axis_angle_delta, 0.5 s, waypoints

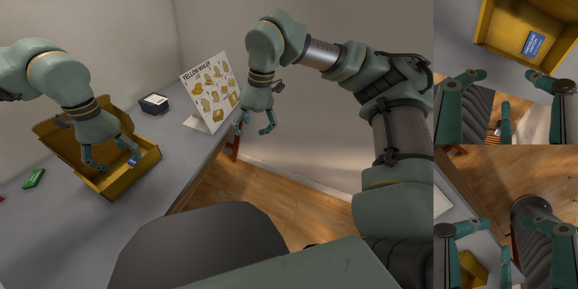R 426 -201 199, 0 0 -100, -98 18 0, 59, tips 0 -37 139, 33 19 139, -32 19 139. L 426 198 171, 0 0 -100, 98 17 0, 75, tips 0 46 147, 40 -22 147, -40 -23 146. Base. Camera 103 -18 504, 67 -15 -73, -22 -97 0

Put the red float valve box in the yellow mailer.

right position: 0.0 0.0 0.0; thumb: 0.0 0.1 -0.1; index: 0.0 0.0 0.0; middle: 0.0 0.0 0.0
left position: -4.6 7.3 0.7; rotation: 0.28 -0.61 0.74 15.1; gripper: 7.6; thumb: 0.0 0.0 0.0; index: 0.0 0.0 0.0; middle: 0.0 0.0 0.1
base: 0.0 0.0 0.0
